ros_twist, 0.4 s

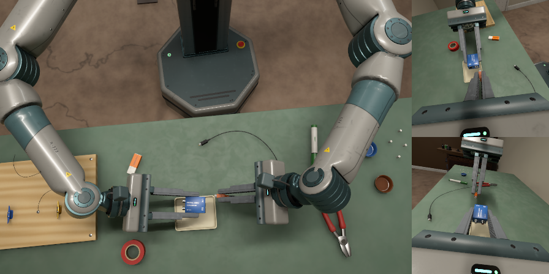R 760 -154 946, 16 88 -44, 99 -17 3, 39. L 751 -73 970, -9 -64 -76, -99 16 -2, 8. Camera 782 -118 1692, -25 3 -97, 15 99 -1

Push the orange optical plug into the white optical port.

right_twist: {linear: {x: 0.000, y: -0.005, z: 0.004}, angular: {x: -0.09, y: 0.01, z: 0.05}}
right_gripper: {position: 0.029}
left_twist: {linear: {x: -0.001, y: -0.047, z: -0.013}, angular: {x: 0.05, y: 0.00, z: 0.04}}
left_gripper: {position: 0.000}
